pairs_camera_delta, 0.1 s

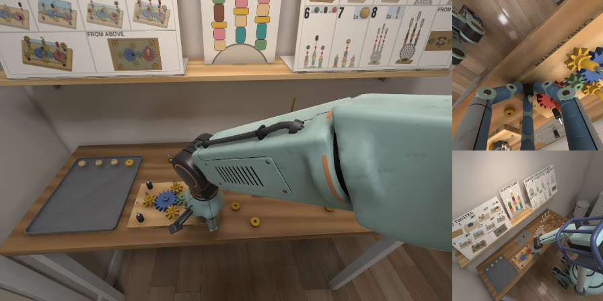R -53 171 529, -4 61 79, -38 -75 55, 22, tips 0 -18 146, 17 10 147, -16 10 146. Base. Head -3 42. Camera 518, 0 -74 -67

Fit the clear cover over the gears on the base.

position x=+0 y=-1 z=-1 grip=+2 thumb thumb_x=+0 thumb_y=-2 thumb_z=+1 index index_x=+1 index_y=+0 index_z=+0 middle middle_x=-1 middle_y=+1 middle_z=+0 | base forward=+0 left=+0 turn_left=+0.0
